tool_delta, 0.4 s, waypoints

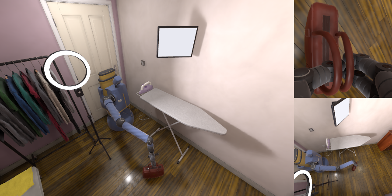R 80 1512 648, 15 92 -35, 11 -37 -92, 0, tips 0 -7 175, 15 9 177, -15 6 176. Camera 1839, 0 59 81, 100 0 0

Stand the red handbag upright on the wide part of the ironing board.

R509541398500500500500t500508497i500493497m500493497
